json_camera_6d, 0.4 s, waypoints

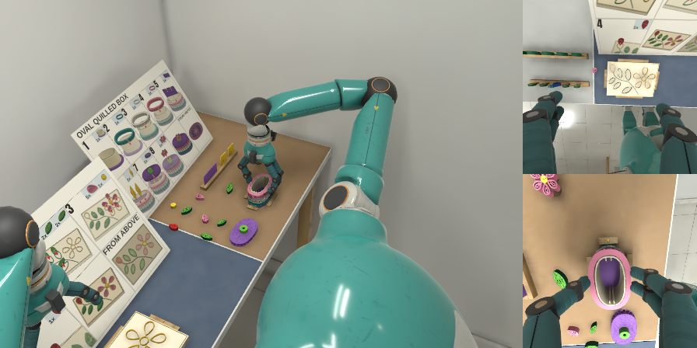R -3 24 1284, 2 76 65, 89 28 -35, 53, tips 0 -35 146, 12 35 147, -12 35 147. L -311 252 713, 1 75 66, 45 -59 67, 126, tips 0 75 145, 12 -74 147, -12 -74 147. Base. Camera 915, -1 -75 -66
{"right": {"position": [-0.003, 0.024, 1.284], "rotation": [0.448, -0.588, 0.673, 0.894, 0.278, -0.351], "gripper": 0.053, "thumb": [0.000, -0.035, 0.146], "index": [0.012, 0.035, 0.147], "middle": [-0.012, 0.035, 0.147]}, "left": {"position": [-0.311, 0.252, 0.713], "rotation": [-0.894, -0.287, 0.345, 0.448, -0.592, 0.670], "gripper": 0.126, "thumb": [0.000, 0.075, 0.145], "index": [0.012, -0.074, 0.147], "middle": [-0.012, -0.074, 0.147]}, "base": [0.000, 0.000, 0.000]}

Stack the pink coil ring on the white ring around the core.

{"right": {"position": [-0.003, 0.029, 1.289], "rotation": [0.447, -0.588, 0.674, 0.894, 0.279, -0.350], "gripper": 0.053, "thumb": [0.000, -0.036, 0.146], "index": [0.012, 0.035, 0.147], "middle": [-0.012, 0.036, 0.147]}, "left": {"position": [-0.311, 0.252, 0.713], "rotation": [-0.894, -0.287, 0.345, 0.448, -0.591, 0.670], "gripper": 0.126, "thumb": [0.000, 0.075, 0.145], "index": [0.012, -0.074, 0.147], "middle": [-0.012, -0.074, 0.147]}, "base": [0.000, 0.000, 0.000]}
